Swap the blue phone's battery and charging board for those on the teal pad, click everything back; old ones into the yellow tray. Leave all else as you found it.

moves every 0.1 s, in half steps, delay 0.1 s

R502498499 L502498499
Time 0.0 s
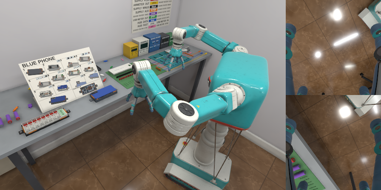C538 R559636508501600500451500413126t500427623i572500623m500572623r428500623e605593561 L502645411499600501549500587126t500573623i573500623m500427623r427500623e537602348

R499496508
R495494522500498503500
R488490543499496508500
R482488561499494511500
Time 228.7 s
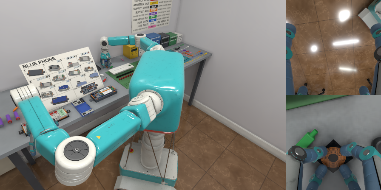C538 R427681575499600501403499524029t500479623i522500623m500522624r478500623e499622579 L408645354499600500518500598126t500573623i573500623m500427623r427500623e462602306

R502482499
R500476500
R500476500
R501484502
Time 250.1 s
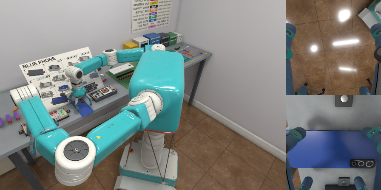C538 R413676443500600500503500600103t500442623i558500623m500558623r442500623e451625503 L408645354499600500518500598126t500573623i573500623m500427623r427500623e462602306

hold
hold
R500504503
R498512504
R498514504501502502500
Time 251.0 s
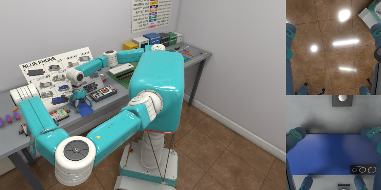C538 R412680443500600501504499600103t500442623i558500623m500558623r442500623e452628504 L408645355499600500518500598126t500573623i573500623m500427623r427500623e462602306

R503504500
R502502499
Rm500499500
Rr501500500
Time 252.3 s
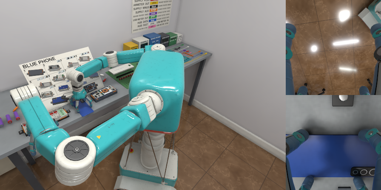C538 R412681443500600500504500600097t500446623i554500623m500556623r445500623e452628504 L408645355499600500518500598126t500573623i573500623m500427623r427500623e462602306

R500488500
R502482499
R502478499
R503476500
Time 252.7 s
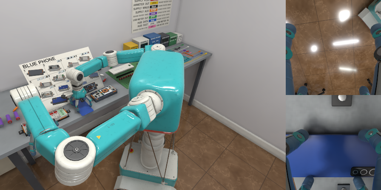C538 R412679443500600501504499600097t500446623i554500623m500556623r445500623e452628504 L408645355499600500518500598126t500573623i573500623m500427623r427500623e462602306

R503482500
hold
hold
hold
R503482500
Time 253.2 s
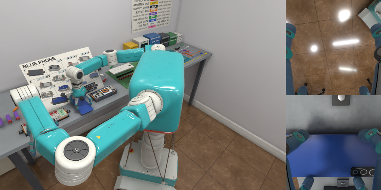C538 R412677444500600501504499600096t500446623i554500623m500556623r445500623e452626504 L408645355499600500518500598126t500573623i573500623m500427623r427500623e462602306

R505466503500498500500
R517460515500488500500
R531464526500476500500
R536476532500468500500
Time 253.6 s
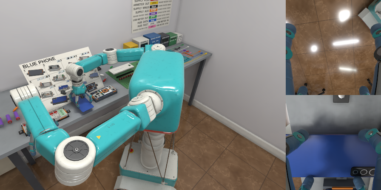C538 R414672445500600501500499600096t500446623i554500623m500556623r445500623e451624506 L408645354499600500518500598126t500573623i573500623m500427623r427500623e462602306

R536488532500464500500e502496547
R535496531499464498500e503498546
R533496528499464498500
R528496526502464499500
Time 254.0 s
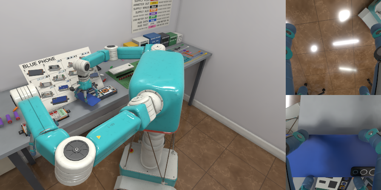C538 R420669451499600500478500598096t500446623i554500623m500556623r445500623e452623517 L408645355499600500518500598126t500573623i573500623m500427623r427500623e462602306

R524494524502464499500
R523496522500464500500
R522496521500464500500
R519496521500464500500
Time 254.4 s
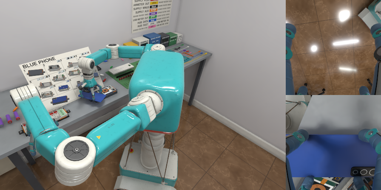C538 R426668457500600500453500588096t500446623i554500623m500556623r445500623e453624524 L408645354499600500518500598126t500573623i573500623m500427623r427500623e462602306

R516498520502464499500
R516498520502464499500
R516498520500464500500
R516498520500466500500
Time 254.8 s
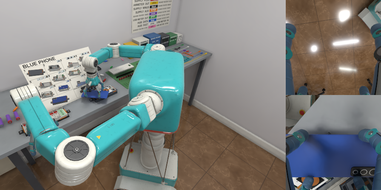C538 R430668462500600500428500569096t500446623i554500623m500556623r445500623e454624529 L408645355499600500518500598126t500573623i573500623m500427623r427500623e462602306

R516498520500466500500
R516498520500464500500
R515498522500464500500
R515498522502464499500
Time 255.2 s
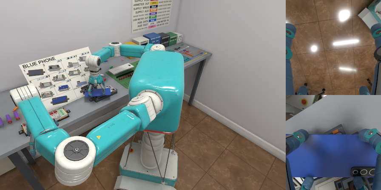C538 R434668466500600500412500548096t500446623i554500623m500556623r445500623e456624534 L408645354499600500518500598126t500573623i573500623m500427623r427500623e462602306

R516498523502464499500
R517500525500464500500
R518498526500466500500
R518498522500470500500
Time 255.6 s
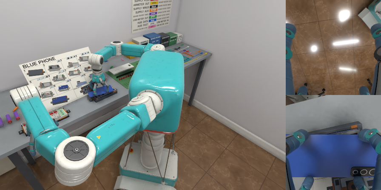C538 R437669471500600500403500522096t500446623i554500623m500556623r445500623e458624539 L408645354499600500518500598126t500573623i573500623m500427623r427500623e462602306

R515500519500476500500
R510506512500484500500
R505512506500492500500
R504510502500496500500
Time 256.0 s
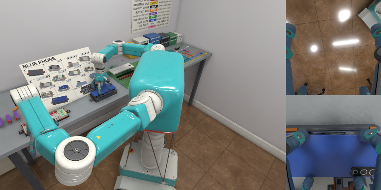C538 R440670475500600500400500504096t500446623i554500623m500556623r445500623e460625544 L408645355499600500518500598126t500573623i573500623m500427623r427500623e462602306

R503502500
hold
hold
R500502500
R500506500
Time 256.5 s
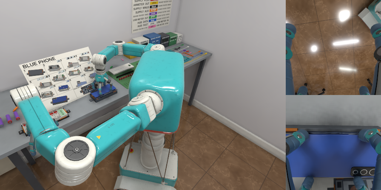C538 R440671476500600500400500502096t500446623i554500623m500556623r445500623e461625544 L408645355499600500518500598126t500573623i573500623m500427623r427500623e462602306

R501506502500502500500
R501504502501502502500
R501506502
R502506499
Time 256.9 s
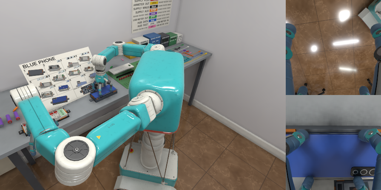C538 R440673476500600500400500503096t500446623i554500623m500556623r445500623e461626544 L408645355499600500518500598126t500573623i573500623m500427623r427500623e462602306

R502506499
R500506500
R500510500
R500512500
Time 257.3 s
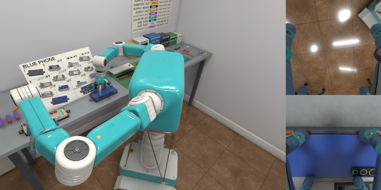C538 R440674476500600500400500503096t500446623i554500623m500556623r445500623e461627544 L408645355499600500518500598126t500573623i573500623m500427623r427500623e462602306

R500516500
R500520500
R500524500
R500526500
hold
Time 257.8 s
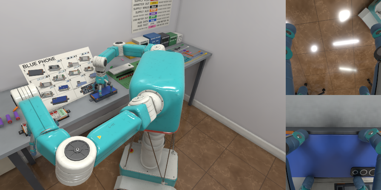C538 R440675476500600500400500503096t500446623i554500623m500556623r445500623e461628544 L409645354499600500518500598126t500573623i573500623m500427623r427500623e462602306

hold
R500514500t500510500i484500500m500483500r517500500
R500506500t500504501i492500501m500491501r508500501
R500504500t500497500i502500500m500501500r498500500
R500502500t500494500i506500500m500504500r495500500
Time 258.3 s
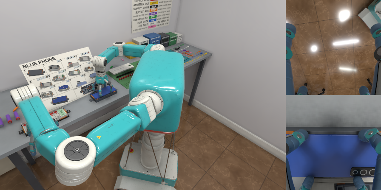C538 R440675476500600500400500503096t500446623i554500623m500556623r445500623e461628544 L408645355499600500518500598126t500573623i573500623m500427623r427500623e462603306

R500494500t500494500m500505500r494500500
R500482500t500494500i507500500r494500500
R502468499r497500500
R503458500t500497500m500503500r497500500e498472504
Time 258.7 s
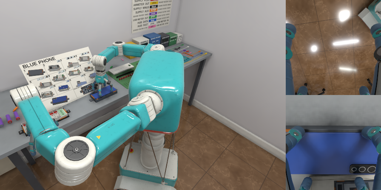C538 R440672476500600500400500503107t500439623i560500624m500560623r440500623e461627544 L408645355499600500518500598126t500573623i573500623m500427623r427500623e462602306

R505438503t500490500i510500500m500510500r490500500e498460504
R508418507t500489500i511500500m500512500r488500500e498446504
R520404515r491500500e508424519
R534406527e518424529
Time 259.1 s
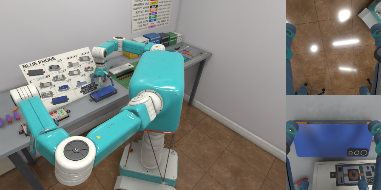C538 R441658477500600500400500503126t500429623i571500623m500571623r429500623e460618545 L408645355499600500518500598126t500573623i573500623m500427623r427500623e462602306

R553428544e533446548
R568458559e544476562
R569480560e548490559
R560492552
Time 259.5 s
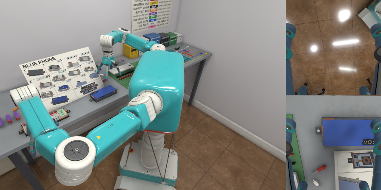C538 R453645487499600500400499503126t500427623i573500623m500573623r427500623e467606554 L408645355499600500518500598126t500573623i573500623m500427623r427500623e462603306

R543498537
R528500526
R514498512
R507498502
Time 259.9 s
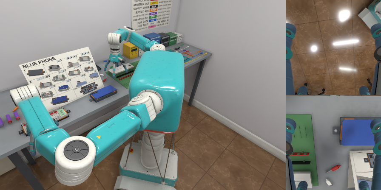C538 R461645495499600500400499503126t500427623i573500623m500573623r427500623e475605563 L408645355499600500518500598126t500573623i573500623m500427623r427500623e462602306

hold
hold
hold
hold
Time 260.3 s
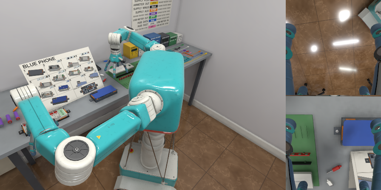C538 R461645495500600501400500503126t500427623i573500623m500573623r427500623e475605564 L408645355499600500518500598126t500573623i573500623m500427623r427500623e462602306

hold
hold
hold
hold
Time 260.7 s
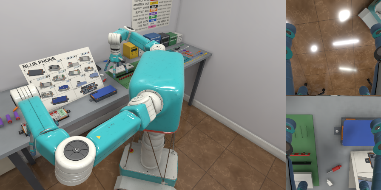C538 R461645495500600501400500503126t500427623i573500623m500573623r427500623e475605563 L408645355499600500518500598126t500573623i573500623m500427623r427500623e462602306

done
